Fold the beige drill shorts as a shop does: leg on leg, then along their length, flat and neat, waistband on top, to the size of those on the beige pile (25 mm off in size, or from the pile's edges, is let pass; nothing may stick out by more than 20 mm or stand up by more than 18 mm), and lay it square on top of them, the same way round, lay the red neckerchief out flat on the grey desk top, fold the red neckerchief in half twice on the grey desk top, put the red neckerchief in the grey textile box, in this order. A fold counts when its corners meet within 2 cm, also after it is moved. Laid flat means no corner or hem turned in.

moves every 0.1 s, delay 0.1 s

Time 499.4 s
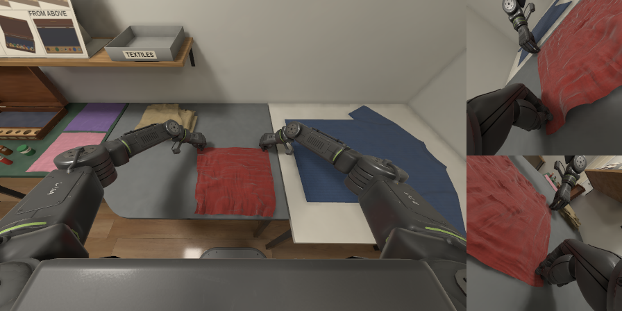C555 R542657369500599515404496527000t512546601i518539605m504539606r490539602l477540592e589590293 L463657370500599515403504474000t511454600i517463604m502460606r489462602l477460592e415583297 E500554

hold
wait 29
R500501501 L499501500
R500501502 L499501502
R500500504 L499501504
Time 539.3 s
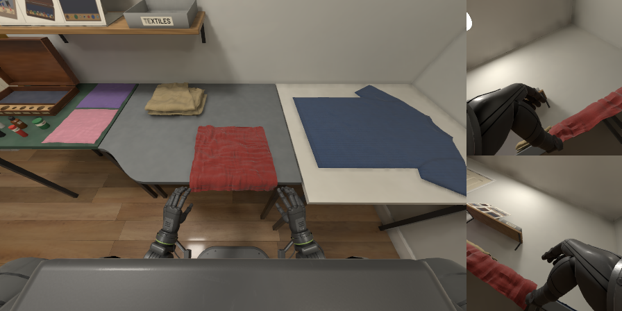C554 R544637298466534588500407536064t512500605i517576608m503578605r489579602l476580590e577610190 L464637299535534588500593464067t512500604i518421605m503421605r489421602l477420590e421610193 E500554

R500515500i500504498e501520498 L500515500e499520497
Ri501504498 L500508500
Ri501504498
Ri500504498
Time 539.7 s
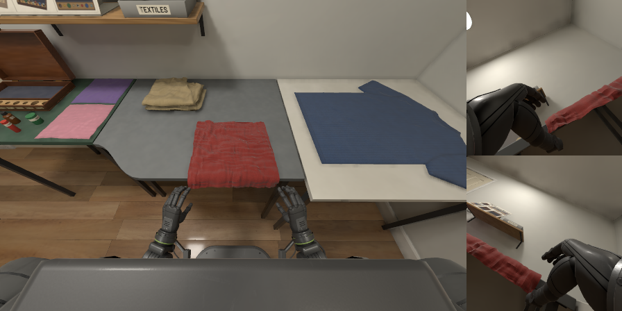C554 R544634298466534588500407536064t512500605i517576608m503578605r489579602l476580590e577609189 L464635299535534587500593464067t512500604i518421605m503421605r489421602l477420590e421609193 E500554

R500501501i500504498
Ri500504498
Ri500503498
R499502503i500503498 L500501504
R496506510i500503498 L501502510
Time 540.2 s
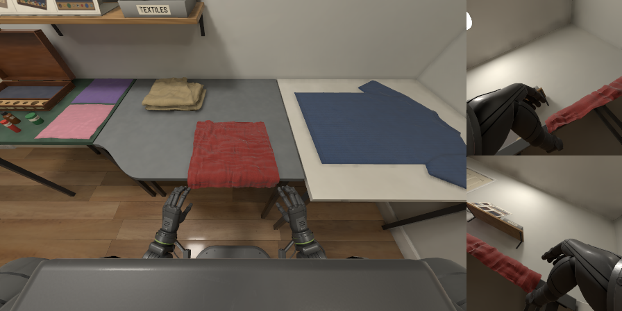C554 R544635298466534588500407536064t512500605i517576608m503578605r489579602l476580590e577609189 L464635299535534587500593464067t512500604i518421605m503421605r489421602l477420590e421609193 E500554

R494509517i500504498 L502503517
R494508522i501504498 L502503522
R496505523i501504498 L501502524
R498502524i500504498 L501500524
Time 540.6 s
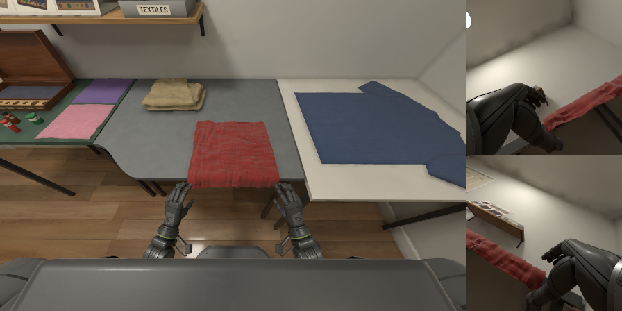C554 R542637303466534588500407536064t512500605i517576608m503578605r489579602l476580590e576613193 L464636304535534587500593464067t512500604i518421605m503421605r489421602l477420590e422612196 E500554

R499501525i500504498 L500500524
R501500526i500503498 L500500525
R502500523i500503498 L499500523
R502499515i500503498
